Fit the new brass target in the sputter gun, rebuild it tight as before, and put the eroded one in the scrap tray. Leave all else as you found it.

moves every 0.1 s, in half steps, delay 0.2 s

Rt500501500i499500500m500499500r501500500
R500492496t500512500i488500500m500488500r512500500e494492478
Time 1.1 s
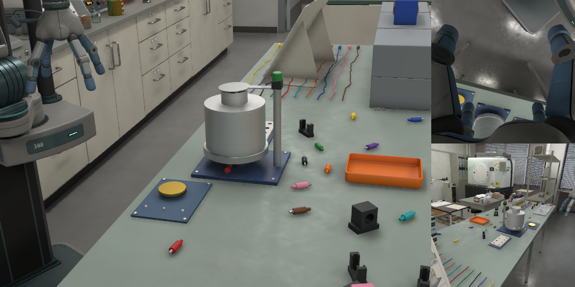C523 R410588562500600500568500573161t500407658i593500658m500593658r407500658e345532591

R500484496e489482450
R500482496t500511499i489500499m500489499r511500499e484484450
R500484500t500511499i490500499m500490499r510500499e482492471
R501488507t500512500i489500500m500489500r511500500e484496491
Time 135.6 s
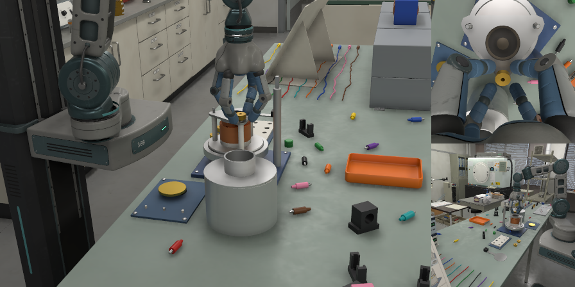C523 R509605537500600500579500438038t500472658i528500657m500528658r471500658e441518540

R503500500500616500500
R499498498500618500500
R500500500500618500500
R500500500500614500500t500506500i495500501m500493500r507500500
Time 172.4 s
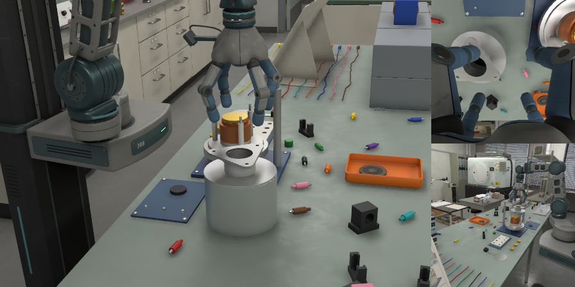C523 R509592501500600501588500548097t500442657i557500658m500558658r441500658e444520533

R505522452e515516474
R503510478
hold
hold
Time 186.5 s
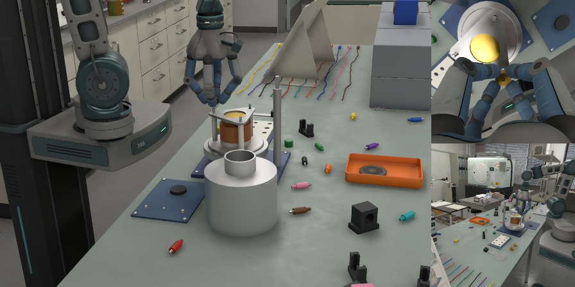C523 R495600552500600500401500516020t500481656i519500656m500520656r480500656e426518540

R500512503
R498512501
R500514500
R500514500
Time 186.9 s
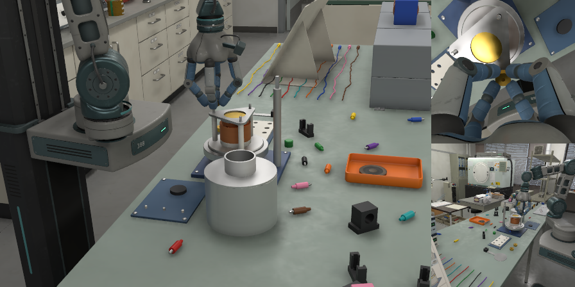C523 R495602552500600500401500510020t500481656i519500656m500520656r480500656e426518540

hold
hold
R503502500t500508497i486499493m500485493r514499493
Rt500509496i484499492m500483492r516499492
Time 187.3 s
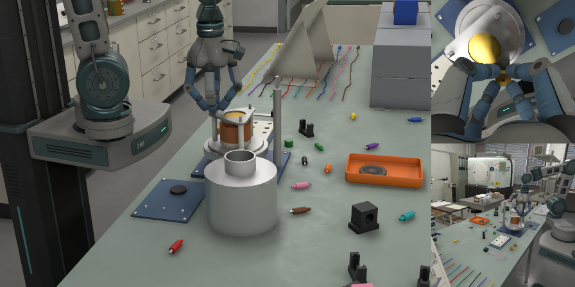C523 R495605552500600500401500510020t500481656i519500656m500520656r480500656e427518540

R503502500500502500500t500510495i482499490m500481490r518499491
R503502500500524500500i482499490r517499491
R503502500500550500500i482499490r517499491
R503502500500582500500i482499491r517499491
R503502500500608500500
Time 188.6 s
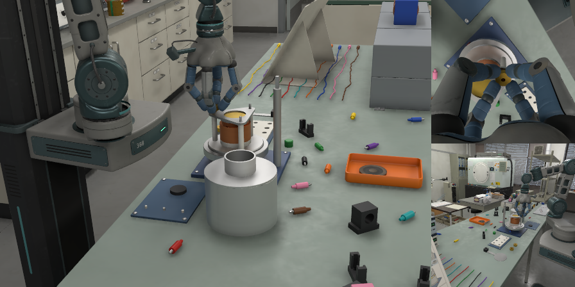C523 R495605552500600500531500595019t500482656i519500657m500519656r481500656e427518540

R504502499500620500500
R504502499499620498500
R504502499499622498500
R504502499502622499500i482499490r517499492
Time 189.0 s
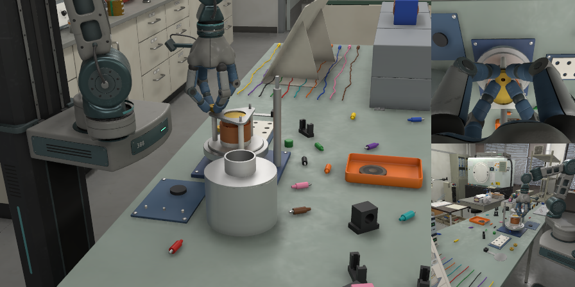C523 R495605552500600500593501537019t500481656i519500656m500519656r481500656e427518541

R503502498502620499500i482499490m501483491r517499491
R503502498500620500500i482499490m501483491r517499491
R502502499500622500500i482499490m501483491r517499491e502498496
R502502499500622500500i482499490r517499491
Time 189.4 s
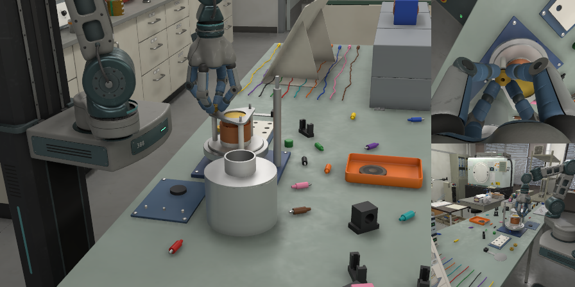C523 R495605552500600500587500451019t500481656i518500656m500519656r481500656e427518541

R502502499499620498500i483498491m501483491r517498491
R502502499500620500500i482498490r517498491
R502502499502620499500i483498491r517498491
R502502499500620500500i482498491r517498491
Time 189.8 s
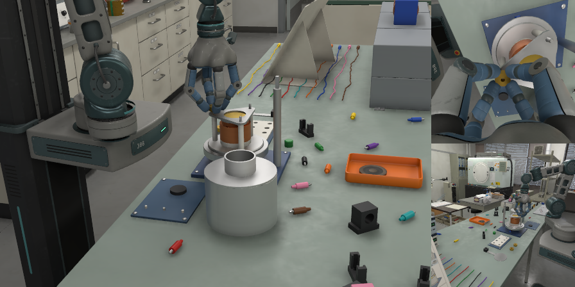C523 R495605552500600500517500401019t500481656i518500656m500519656r480500656e427518541

R502502499500620500500i482498491r517498491
R502502499500616500500i482498491r517498491
R502502499500596500500i483498491r518498491
R503502500500570500500t500508497i487498493m500486493r513498493
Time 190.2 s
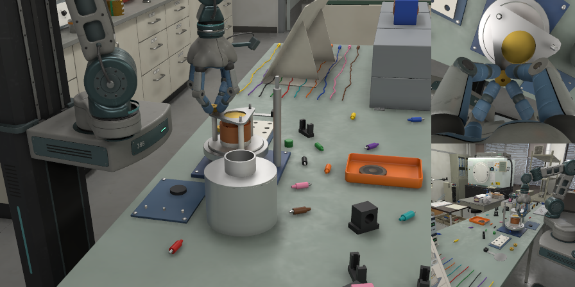C523 R495605552500600500435500424019t500481656i518500656m500519656r480500656e427519541

R503502500499538498500t500503499i495499498m500495498r505499498
R502502499500514500500t500499500i501500500m500501500r499500500
R502502499500504500500t500496500i503500500m500503500r497500500
Rt500495500i505500500m500504500r495500500
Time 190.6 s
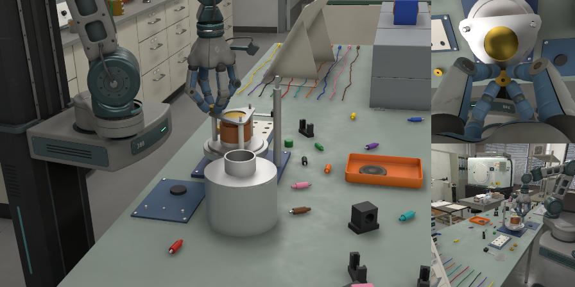C523 R495605552500600500409500459020t500481656i519500657m500520656r480500656e426519542

Rt500493500i508500500m500506500r493500500
Rt500494501i507500501m500506501r494500501
R500500500500494500500m500504501r497500501
R500500500500462500500
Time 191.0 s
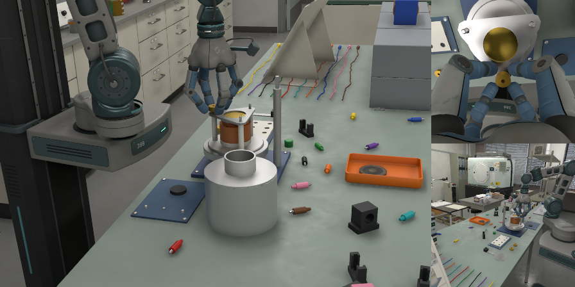C523 R495605552500600500408500460032t500475656i525500657m500526657r474500656e427519542

R500500500500426500500
R500498500500400500500
R500498500500386500500
R500500500500380500500
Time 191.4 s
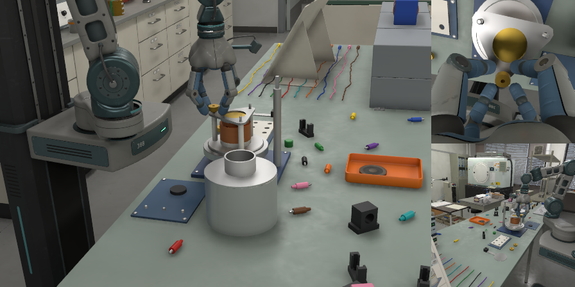C523 R495605552500600500430500429037t500472657i528500657m500528657r472500657e427519542

R500500500500380500500
R500500500500380500500
R500500500500380500500
R500500500500380500500
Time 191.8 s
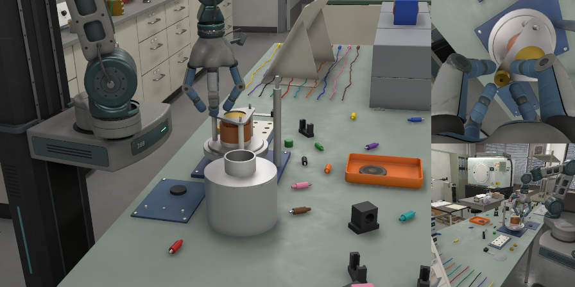C523 R495605552500600500510500401037t500472657i528500657m500528657r472500657e427519542

R500500500500380500500
R500500500500380500500
R500500500500380500500
R500500500500380500500
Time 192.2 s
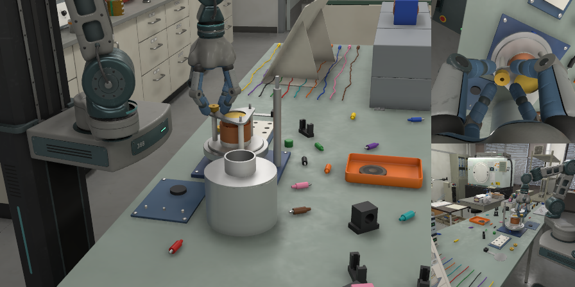C523 R495605552500600500584500446037t500472657i528500657m500528657r472500657e427518541

R500500500500380500500
R500500500500380500500
R500500500500380500500
R500500500500380500500
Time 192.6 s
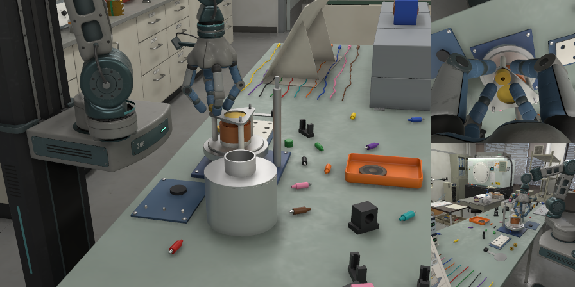C523 R495605552500600500595500532037t500472657i528500657m500528657r472500657e427518541

R501500502499380498500
R501500502499380498500
R500500500498380501500
R500500500498380501500
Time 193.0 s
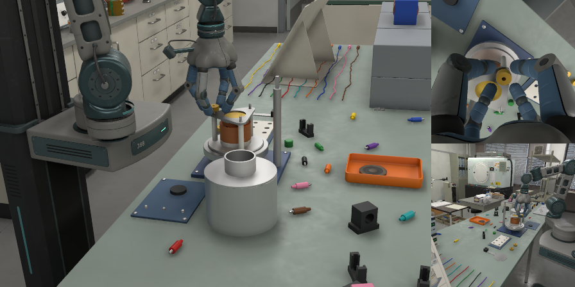C523 R495605552500600500535500594037t500472657i528500657m500528657r472500657e427518541

R500500500500380500500
R500498500500380500500
R500498500500382500500t500505500i494500500m500494500r505500500
R500500500500392500500t500511500i488500500m500488500r511500500
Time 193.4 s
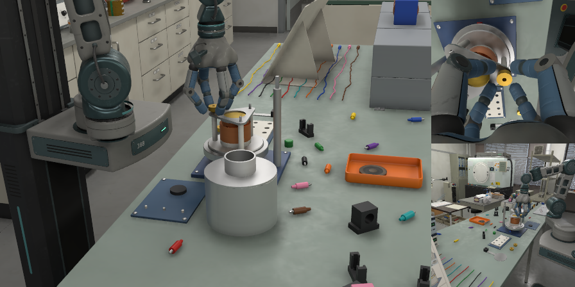C523 R495605552500600500448500586037t500472657i528500657m500528657r472500657e427518541

R499502498500410500500t500511500i488500500m500488500r511500500
R499500498500446500500t500501500i498500499m500498499r502500499
R500500500500486500500t500501498i494500496m500493495r505500496
R500500500500534500500t500506495i487500492m500486491r513500492
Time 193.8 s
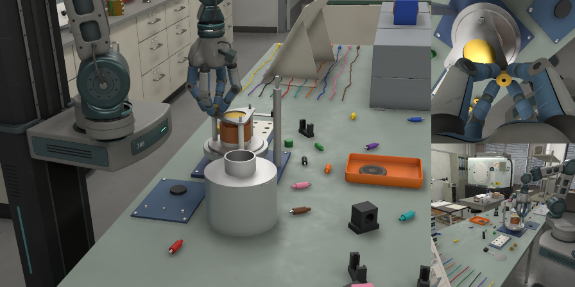C523 R495605552500600500405500530022t500481658i520500658m500521659r479500658e427518541

R500500500500574500500t500505496i489500493m500487493r511500494
R501498502499602498500t500505497i489500494r511500495
R503498500499614498500t500506497i487500493m500486493r512500494
R503498500500620500500t500507497i485500492m500485492r514500493
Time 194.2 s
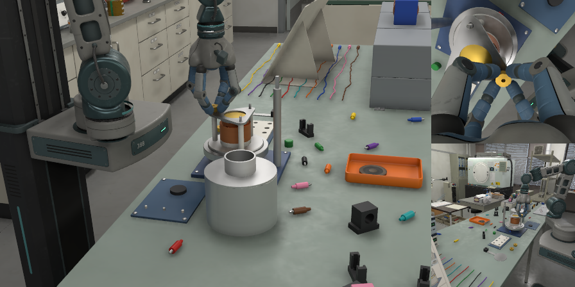C523 R495605552500600500419500559020t500481655i519500656m500520656r480500656e427518541

R503496500502620499500i484500491m500484491r515500492e502496496
R503496500500620500500i484500492
R503496500499620498500m500484492r514500493
R503498500500622500500
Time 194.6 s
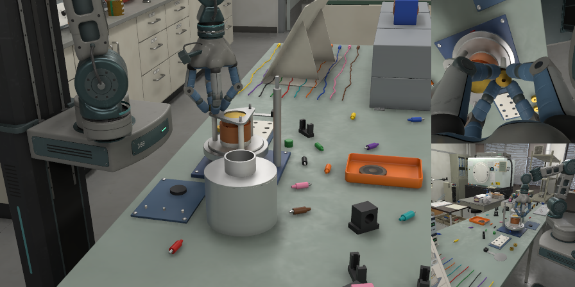C523 R495605552500600500495500600020t500481655i519500656m500520656r481500656e427518540

R503496500502622499500
R503496500502620499500
R503496500500620500500
R503496500499620498500
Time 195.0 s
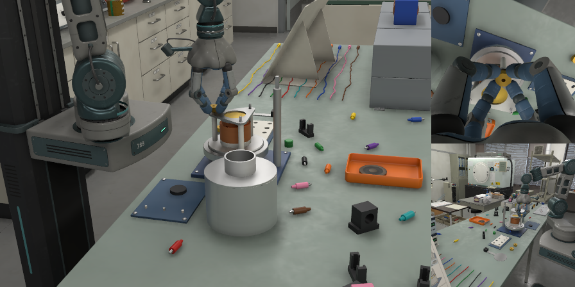C523 R495605552500600500575500566020t500481655i519500656m500519656r481500656e427518540

R503496500499620498500
R504496499502620499500
R504496499502620499500
R504496499500620500500
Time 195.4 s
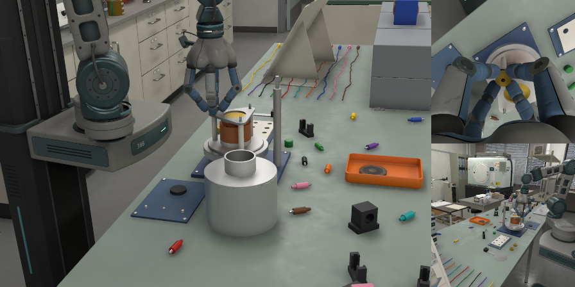C523 R495605552500600499599500483020t500481655i519500656m500519656r481500656e427518540

R504496499500622500500
R502496499499622498500
R502496499499620498500
R502496499499620498500
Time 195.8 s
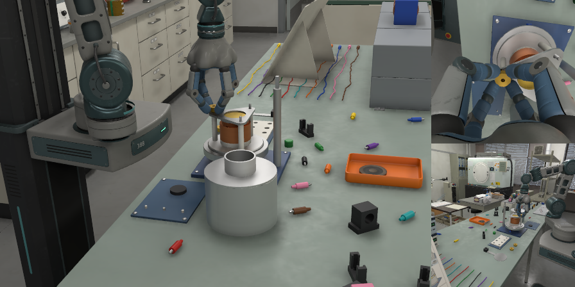C523 R495605552499600500548500412020t500481655i519500656m500519656r481500656e428518541

R502496499502620499500
R502496499502620499500
R502496499500620500500
R502496499500610500500t500508496i485499492m501485492r515499492
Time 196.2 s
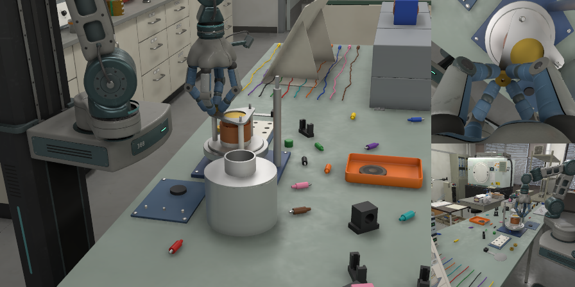C523 R495605552500600500462500407020t500481655i519500656m500519656r481500656e427519541

R502496499499592498500t500506497i488499494m501489494r512499494e500498497
R502496499499556498500t500502499i496500498m500496498r504500498
Rt500499500i501500500m500501500r499500500
R502496499500504500500t500496500i503500500m500503500r497500500
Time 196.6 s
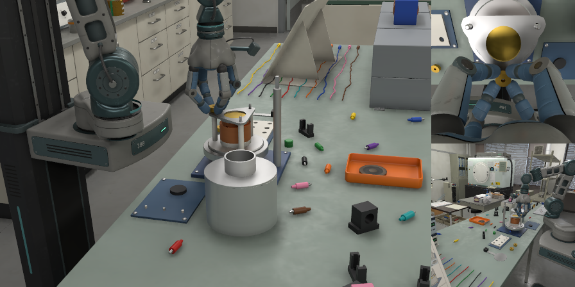C523 R495605552500600500410500457020t500481655i519500656m500520656r480500656e427519542

Rt500495500i505500500m500504500r496500500
Ri504500500
hold
Rt500498501i503500500m500503500r497500500
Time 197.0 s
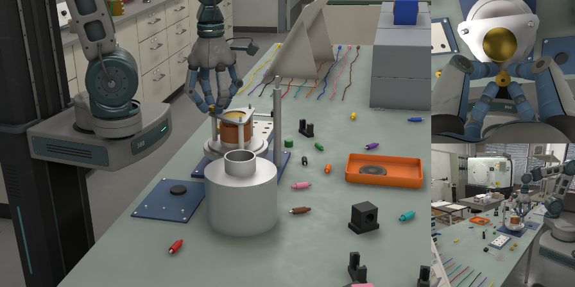C523 R495605552500600500408500461028t500477655i523500656m500524657r476500656e427519542

Rt500497502i504500501r497500501
R498502501m500503501r497500501
Rt500498501
hold
Rt500499500
Ri501500500
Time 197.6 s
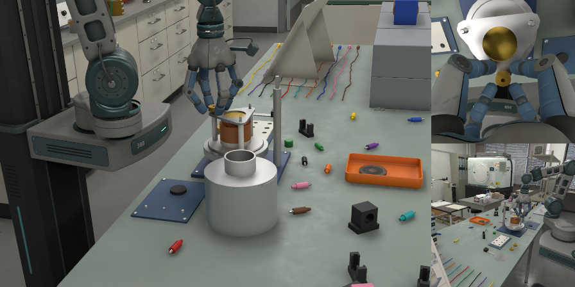C523 R495605552500600500408500461037t500472657i527500657m500528657r472500657e427519542

hold
R500500500500486500500
R500500500500464500500
R500500500500436500500
R500500500500408500500
R500498500500390500500
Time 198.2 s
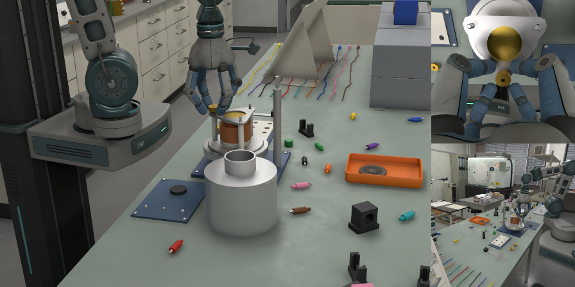C523 R495605552500600500417500445037t500472657i528500657m500528657r472500657e427519542

R500498500500384500500
R500500500500384500500
R500500500500384500500
R500500500500384500500
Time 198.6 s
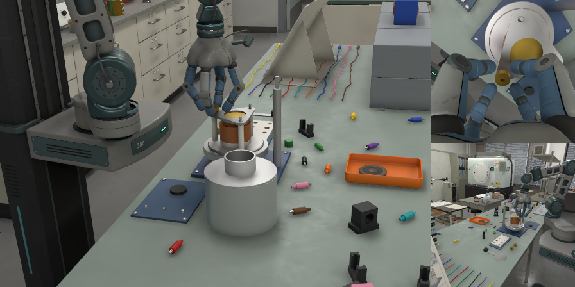C523 R495605552500600500482500402037t500472657i528500657m500528657r472500657e427518541

R500500500500384500500
R500500500500384500500
R500500500500384500500
R500500500500384500500
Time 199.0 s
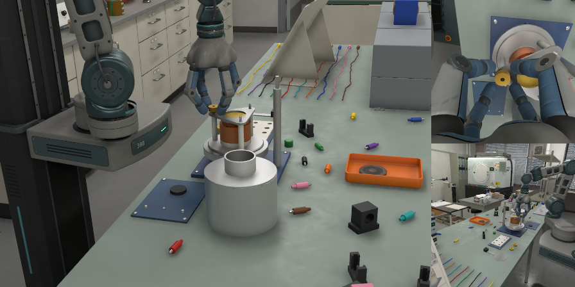C523 R495605552500600500563500423037t500472657i528500657m500528657r472500657e427518541

R500500500500384500500
R500500500498384501500
R500500500498384501500
R500500500500384500500
